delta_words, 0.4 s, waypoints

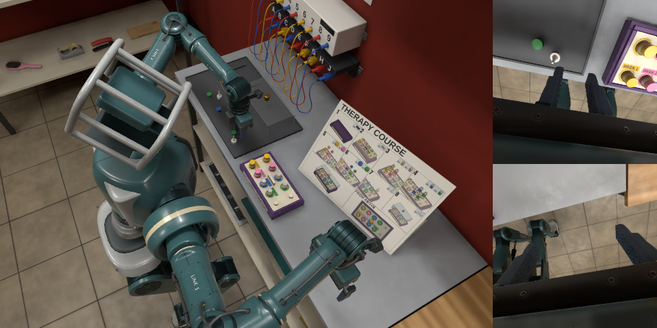R 193 889 286, 0 100 0, 45 0 -89, 110. L -23 1031 838, 0 100 0, 46 0 -89, 33. Base. Camera 1937, 0 83 56, 100 0 0

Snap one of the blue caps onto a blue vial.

R right 0 tipaway 0 L left 64 down 12 away 139 ccw 1 tipleft 1 B500500500
